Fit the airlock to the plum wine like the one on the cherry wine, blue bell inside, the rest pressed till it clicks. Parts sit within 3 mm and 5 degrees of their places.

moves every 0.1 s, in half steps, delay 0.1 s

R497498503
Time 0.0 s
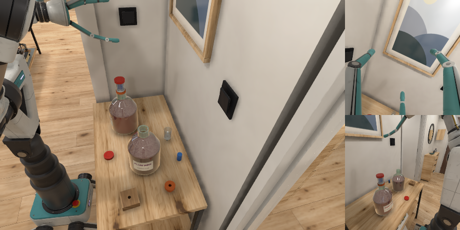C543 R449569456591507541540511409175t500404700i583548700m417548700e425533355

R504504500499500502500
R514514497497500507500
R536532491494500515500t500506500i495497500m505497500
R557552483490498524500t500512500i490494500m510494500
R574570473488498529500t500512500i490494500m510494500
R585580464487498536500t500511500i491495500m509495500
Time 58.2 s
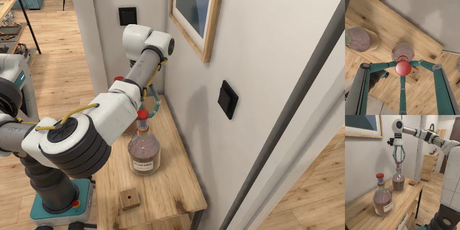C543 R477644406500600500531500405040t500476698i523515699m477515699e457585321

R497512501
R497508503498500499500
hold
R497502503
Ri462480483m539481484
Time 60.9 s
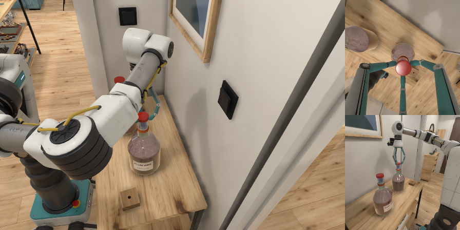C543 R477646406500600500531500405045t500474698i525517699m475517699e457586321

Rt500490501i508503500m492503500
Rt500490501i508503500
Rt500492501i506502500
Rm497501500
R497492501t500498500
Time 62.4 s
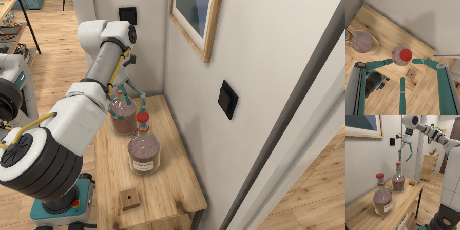C543 R467634401525596512532503405065t500461699i533520699m466520699e448580307

R433486469519498465500
R443488476515498469500
R455492483512500477500e456502451
R472494490506500485500
R484496497
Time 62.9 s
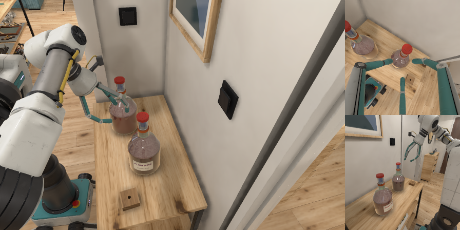C543 R456631396546586523533507406065t500461699i533520699m466520699e437580294

hold
hold
hold
hold
hold
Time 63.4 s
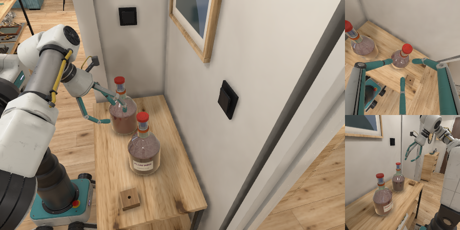C543 R455631395547585524534507406065t500461699i533520699m466520699e435579292

hold
hold
hold
hold
hold
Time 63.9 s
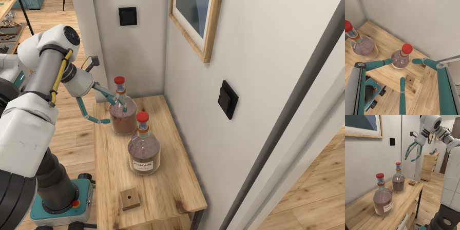C543 R455631395547585523534507406065t500461699i533520699m466520699e435579292

done
